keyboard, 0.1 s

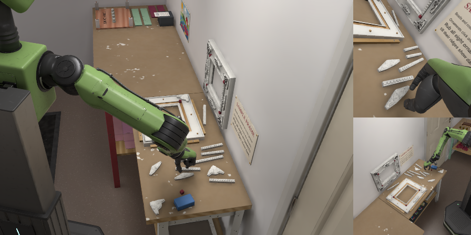R 68 1099 978, 1 100 -9, 74 5 67, 12, tips 15 28 125, 15 66 126, 6 44 75, -10 40 66. Base. Camera 1171, 2 64 77, 100 -3 0

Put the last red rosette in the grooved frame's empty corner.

> a6 r3 w3 l1 x1 B -16 0 -0.7
